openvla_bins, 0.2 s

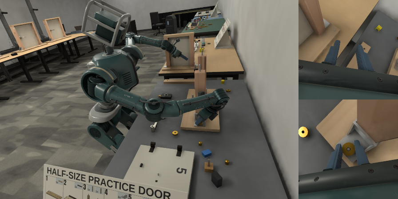R 268 116 950, -23 61 76, 72 -41 55, 28. L 298 -341 1463, 84 42 34, 13 45 -88, 38. Base. Camera 1378, -14 -87 -48

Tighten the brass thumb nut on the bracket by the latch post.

128 128 128 133 159 145 52 128 128 128 128 128 128 87 128 128 128
